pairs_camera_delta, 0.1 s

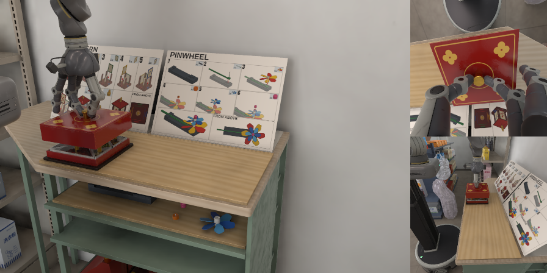R -343 -79 1086, 2 93 37, -84 -18 51, 19, tips 0 -22 175, 30 95 176, 0 20 178, -30 99 175. Camera 480, 0 -93 -37

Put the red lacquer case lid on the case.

position x=-2 y=+11 z=+2 rotation rx=-0.1 ry=+0.0 rz=+0.1 grip=-15 thumb thumb_x=+0 thumb_y=+15 thumb_z=-6 index index_x=+0 index_y=+1 index_z=+0 middle middle_x=+0 middle_y=-23 middle_z=-10 ring ring_x=+0 ring_y=+0 ring_z=+0
